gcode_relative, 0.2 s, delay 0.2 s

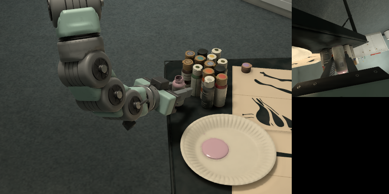R 440 -206 771, 59 69 -42, -75 66 3, 32. Camera 361 -993 1436, -2 75 -66, 100 0 -3

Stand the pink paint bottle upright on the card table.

G91 G1 X0.1 Y2.9 Z-6.4 A0.0 B0.0 C0.1 S27.1
